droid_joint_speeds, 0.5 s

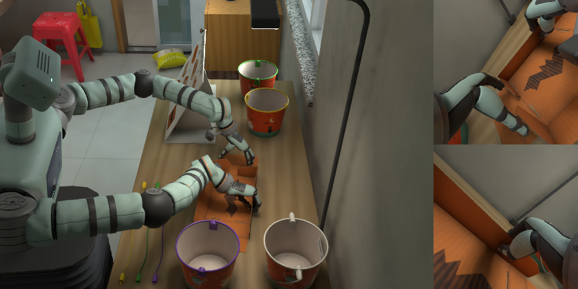R joints 96 11 -93 58 62 -88 131, 662 32 27, 30 -10 -95, 90 -31 31, 0, tips 11 35 103, 18 42 105, 2 44 105. L joints 77 55 -62 80 93 -76 45, 630 219 59, -18 7 -98, -93 31 19, 81, tips 13 11 103, 15 -88 104, 3 -89 105. Torso joints 187. Base. Camera 466 -904 1041, 7 78 -63, 100 -9 0

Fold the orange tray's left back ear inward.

[0.00, -0.01, 0.00, -0.01, 0.00, 0.00, 0.00, 1.00, 0.000, 0.000, 0.000, 0.000, 0.000, 0.000, 0.000, 0.000, 0.000, 0.06, -0.15, -0.02, -0.11, -0.04, -0.02, 0.06, 0.00, 0.000, 0.000, 0.000, 0.004, -0.002, -0.001, 0.000, 0.000, 0.000, 0.000, 0.000, 0.000, 0.000]
